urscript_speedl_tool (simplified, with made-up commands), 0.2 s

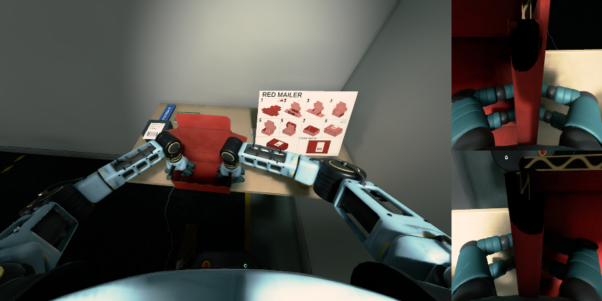R 22 624 322, 0 100 1, -99 0 12, 3, tips 19 -9 108, 19 10 106, -19 11 107, -19 -8 108. L -203 623 351, 0 100 1, -99 0 12, 6, tips 19 11 105, 19 -11 102, -19 -11 102, -19 11 104. Base. Head 0 52. Camera 617, 0 79 62, 100 0 0

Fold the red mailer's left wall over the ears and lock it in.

right: speedl(in_tool([-0.001, -0.001, -0.024, 0.00, 0.00, 0.00]), a=5)
right: rq_move(255)
right: set_thumb([0.000, -0.029, 0.029])
right: set_index([0.000, 0.031, 0.037])
right: set_middle([0.000, 0.032, 0.039])
right: set_ring([0.000, -0.037, 0.045])
left: speedl(in_tool([0.002, 0.001, -0.015, 0.01, 0.02, 0.00]), a=5)
left: rq_move(249)
left: set_thumb([0.000, 0.003, 0.010])
left: set_index([0.000, -0.003, 0.024])
left: set_middle([0.000, -0.001, 0.021])
left: set_ring([0.000, -0.008, 0.005])
set_base([0.000, 0.000, 0.00])
set_head([0.00, 0.00])
